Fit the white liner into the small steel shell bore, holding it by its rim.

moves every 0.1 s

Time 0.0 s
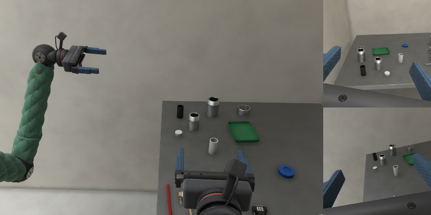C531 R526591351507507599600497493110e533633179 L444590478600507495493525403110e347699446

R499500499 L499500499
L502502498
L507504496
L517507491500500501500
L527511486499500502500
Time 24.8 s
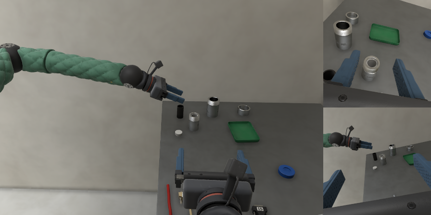C531 R526591351507507599600497493110e533632179 L521625473590542504504500400054e347593491

done
